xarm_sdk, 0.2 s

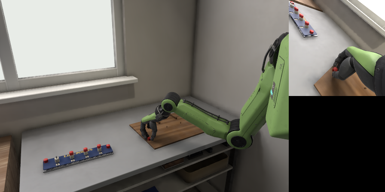R 545 -246 24, 0 0 -100, 96 -30 0, 17, tips 15 31 124, 24 63 125, 6 63 125, -10 40 66. Base. Camera 227 548 538, 37 -86 -34, -92 -39 -1
arm.set_servo_cartesian([545.0, -246.4, 23.9, -179.9, 0.1, 72.8])
arm.set_gripper_position(151)
arm.move_thumb(14.9, 31.2, 124.3)
arm.move_index(23.7, 63.3, 125.1)
arm.move_middle(6.1, 63.2, 125.0)
arm.move_ring(-9.8, 40.3, 66.0)
base.move(0.0, 0.0, 0.0)

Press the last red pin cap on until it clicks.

arm.set_gripper_position(92)
arm.move_thumb(14.9, 35.2, 124.3)
arm.move_index(23.6, 60.2, 125.1)
arm.move_middle(6.1, 59.2, 125.0)
arm.move_ring(-9.8, 40.5, 65.4)
